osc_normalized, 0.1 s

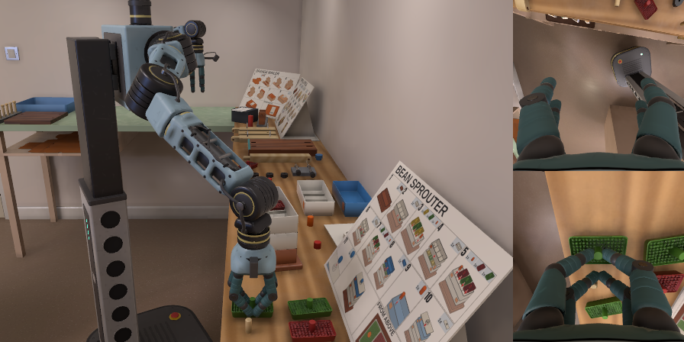R 37 -716 33, 0 0 -100, 88 -47 0, 8, tips 19 -12 131, 19 12 131, -19 6 130, -19 -6 130. L 342 308 302, 0 0 -100, -34 -94 0, 112, tips 19 66 131, 19 -66 131, -19 -66 131, -19 66 131. Base. Camera -303 -1323 543, 47 82 -32, 87 -49 1

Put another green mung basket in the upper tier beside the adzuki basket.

[-0.003, -0.002, 0.097, 0.001, 0.000, 0.014, 1.00, 0.000, 0.000, 0.000, 0.000, 0.000, 0.000, 0.000, 0.000, 0.000, 0.000, 0.000, 0.000, 0.001, -0.003, 0.000, 0.000, 0.000, 0.000, -1.00, 0.000, 0.000, 0.000, 0.000, 0.000, 0.000, 0.000, 0.000, 0.000, 0.000, 0.000, 0.000, 0.000, 0.000, 0.000]
